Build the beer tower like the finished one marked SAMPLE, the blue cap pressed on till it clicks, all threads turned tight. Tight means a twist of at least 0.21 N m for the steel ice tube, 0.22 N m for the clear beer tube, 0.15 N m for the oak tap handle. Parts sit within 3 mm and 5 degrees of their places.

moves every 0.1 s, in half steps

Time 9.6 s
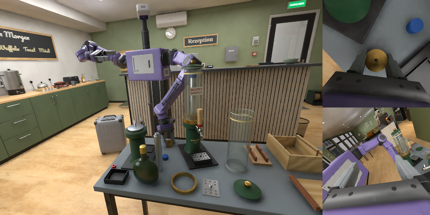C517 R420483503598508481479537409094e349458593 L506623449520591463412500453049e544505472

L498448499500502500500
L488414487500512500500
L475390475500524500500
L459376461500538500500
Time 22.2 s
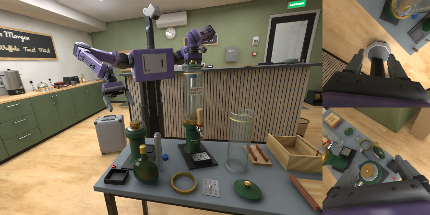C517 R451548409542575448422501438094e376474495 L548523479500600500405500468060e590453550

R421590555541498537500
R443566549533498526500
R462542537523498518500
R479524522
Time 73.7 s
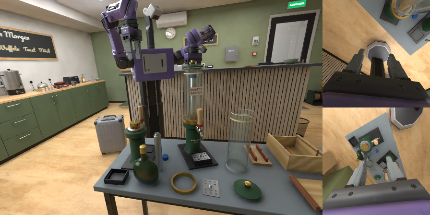C517 R468492439500600500546500589052e423430509 L548523479500600500405500468060e590453550

hold
R500488500
hold
hold
hold
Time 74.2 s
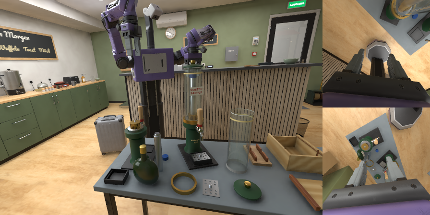C517 R468490439500600500546500589052e424429509 L548523479500600500405500468060e590453550

B500500502
B500500508
B500500516
B500500526
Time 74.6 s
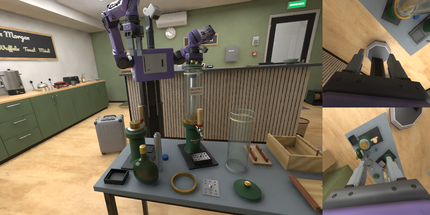C517 R471490438500600500543500590052e425429508 L550523481500600500406500465060e591453553

R504500501 B500500534
L504500501 B500500543
R504500501 B500500550
B500500558
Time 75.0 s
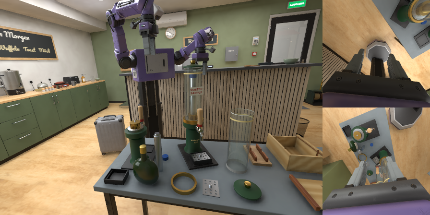C517 R487490439500600500534500594052e434430503 L561523490500600500410500456060e593453566

L501500503 B500500564
R502498501 B500500570
B500500575
R503498503 L501500503 B500500579
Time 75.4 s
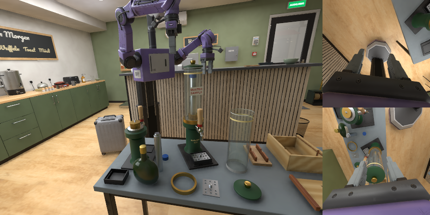C517 R515490443500600500515500599052e450430496 L578523508500600500421500439060e595453589

B500500583
R501500503 B500500585
L499498502 B500500588
B500500589
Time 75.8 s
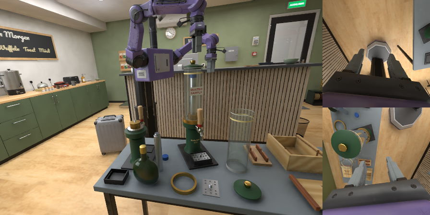C517 R552490459499600500488500599052e472430493 L594523538500600500440500420060e590453617

B500500589
B500500587
B500500585
B500500583
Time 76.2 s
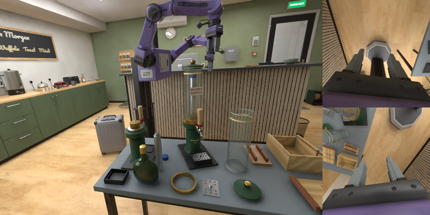C517 R580490481499600500464500593052e495430494 L602523568500600499461499408060e578453644

B500500580
B500500575
B500500569
B500500563
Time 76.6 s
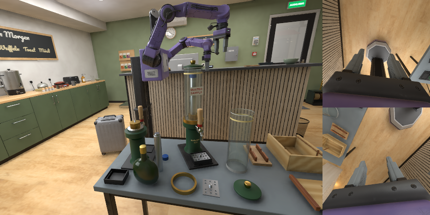C517 R599490505499600500445500584052e513430500 L602523595500600499481499402060e563453664

B500500557
R497500497 L499500497 B500500550
B500500542
B500500533
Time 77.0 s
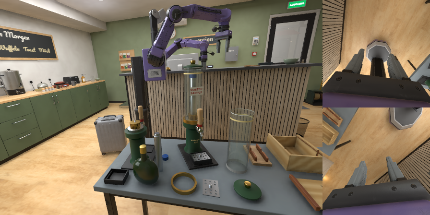C517 R608490522500600500434500575052e525430506 L599523612500600499495499400060e550453676

B500500525
R500500496 L501500496 B500500516
hold
R500500496 L501500496 B502500498
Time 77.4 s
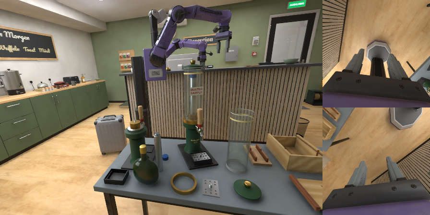C517 R610490527500600500431500573052e529430509 L598523616500600499499499400060e545453680

B504500490
B508500482
B512500473
R501500496 B517500466
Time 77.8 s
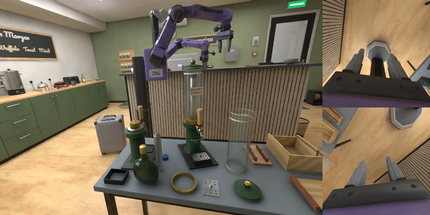C517 R610489520500600500435500576052e528429506 L603523609500600499493499400060e552453676

L503500497 B520499458
B523499451
B526499445
L500500496 B529498441
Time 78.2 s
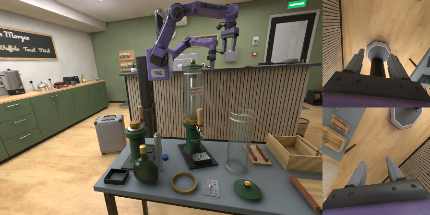C517 R610489500500600500447500585052e527429499 L616523590500600499479499402060e573453665

B531498434
R501502498 B534498429
R500502496 B536497425
R499502497500502500500 L499500497 B538497420
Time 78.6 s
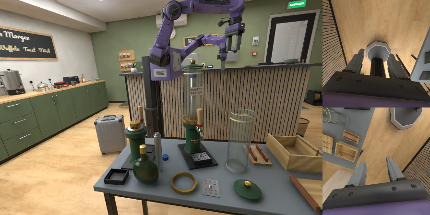C517 R604490473500600500466500594052e523429490 L628523560500600499459499409060e601453642

B540497417
R497500497 B541497416
B542496412
B542496411
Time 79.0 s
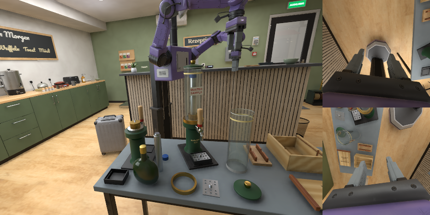C517 R592490447499600500487500599052e515429479 L634523526500600499441499419060e628453608

B543496412
B543496413
B542496413
B541496415
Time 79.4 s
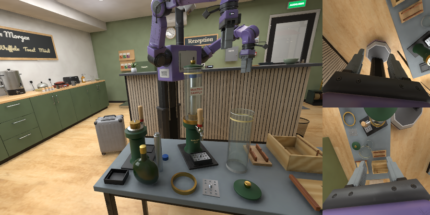C517 R568490417499600500516500599052e505429471 L631523481500600500421499439060e647453567

B540496417
B539497420
B537497424
B535497428
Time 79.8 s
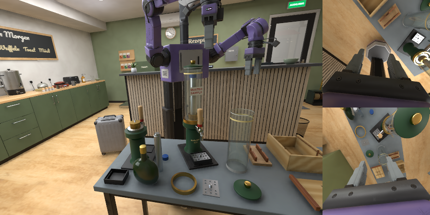C517 R543490398500600500538500593052e494429465 L619523446500600500409500459060e654453526

B533497432
B530498439
L499498502 B527498445
R501498503 B524498450
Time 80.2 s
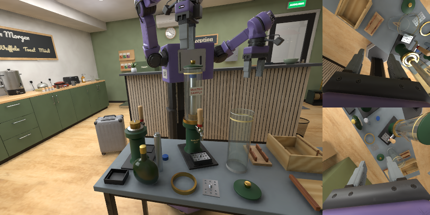C517 R522490388500600500553500585052e485429463 L605523422500600500403500475060e653453493

B521498456
B517498464
L501500503 B513499472
R503498503 B510499479
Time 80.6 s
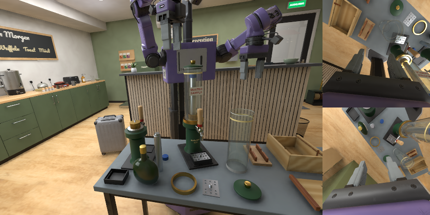C517 R510490384500600500561500579052e479429462 L596523410500600500401500485060e650453474

B506499486
R505498504500498500500 L505498504
hold
hold
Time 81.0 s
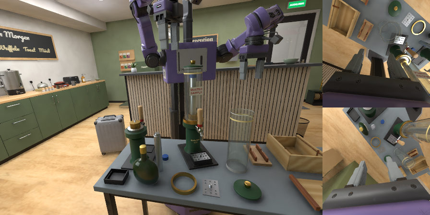C517 R508490384500600500562500579052e478429461 L595523409500600500401500486060e649453471

hold
hold
hold
hold
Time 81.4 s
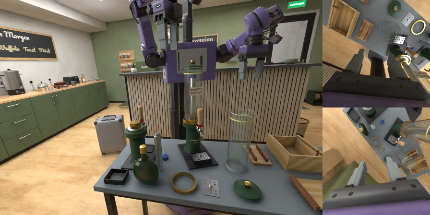C517 R508490384500600500562500579052e478429462 L594523408500600500401500487060e649453471

hold
hold
R503526499500482500500 B500500500
R504556495500464500500
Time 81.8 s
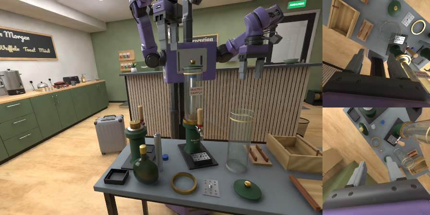C517 R508491384500600500559500581052e478430462 L594523409500600500401499487060e649453470

R507594492500440500500
R509618488500426500500
R511634489500414500500
R511640489498408499500
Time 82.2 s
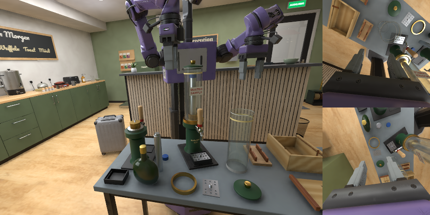C517 R509509382499600501524499597052e474434456 L594523408500600500401500487060e649453470

R511642489498406499500
R512644490499406497500
R513646488499406497500e492560441
R513646488499404497500
